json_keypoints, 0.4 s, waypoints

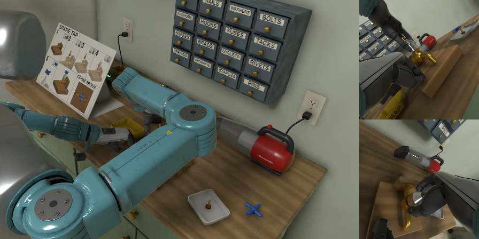R 520 -60 134, 0 0 -100, 79 -61 0, 52, tips 15 14 125, 24 81 125, 7 80 125. L 461 8 50, 42 -25 -88, -75 44 -48, 0, tips 14 -47 122, 20 -53 126, 4 -49 125. Base. Camera -94 -546 713, 69 47 -55, 61 -78 11
{"right": {"points": [519.8, -60.6, 254.2, 491.5, -38.5, 134.2, 548.6, -82.1, 134.3], "thumb": [15.0, 13.6, 124.7], "index": [24.3, 80.5, 125.4], "middle": [6.6, 80.5, 125.4]}, "left": {"points": [410.8, 37.7, 155.3, 453.0, 12.5, 45.4, 468.1, 3.6, 55.0], "thumb": [13.6, -47.1, 121.8], "index": [19.7, -52.7, 126.0], "middle": [3.8, -49.4, 124.9]}, "base": [0.0, 0.0, 0.000]}

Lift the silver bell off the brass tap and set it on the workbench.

{"right": {"points": [520.9, -60.6, 253.7, 514.6, -31.7, 133.7, 526.5, -89.7, 133.7], "thumb": [15.5, 20.9, 124.2], "index": [23.7, 77.0, 125.4], "middle": [6.6, 76.9, 124.9]}, "left": {"points": [413.6, 38.1, 147.2, 454.3, 13.8, 36.5, 469.6, 4.9, 45.8], "thumb": [16.6, -58.1, 117.3], "index": [20.2, -38.0, 120.0], "middle": [4.4, -43.9, 122.5]}, "base": [-0.1, -0.1, 0.000]}
